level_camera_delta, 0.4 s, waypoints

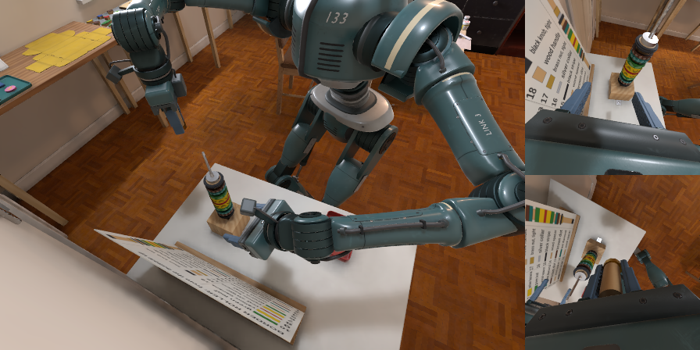R -231 383 466, 0 100 0, -20 0 98, 30. L -90 507 263, -66 61 44, 56 0 83, 74. Base. Camera 728, -7 79 61, 100 8 0

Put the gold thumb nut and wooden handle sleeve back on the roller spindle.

R535466441500435500492 L500500500500500501500 B500500500
